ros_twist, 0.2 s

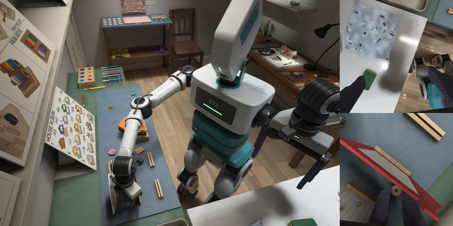R 587 -35 44, 0 0 -100, -7 100 0, 21. L 287 334 403, 0 0 -100, 0 -100 0, 128. Base. Camera 767 374 912, -53 -54 -65, -73 68 3

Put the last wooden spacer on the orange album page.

right_twist: {linear: {x: -0.001, y: -0.008, z: 0.197}, angular: {x: 0.00, y: -0.01, z: -0.02}}
right_gripper: {position: 0.000}
left_twist: {linear: {x: 0.000, y: 0.000, z: 0.000}, angular: {x: 0.00, y: 0.00, z: 0.00}}
left_gripper: {position: 0.128}
cmd_vel: {linear: {x: 0.000, y: 0.000}, angular: {z: 0.00}}
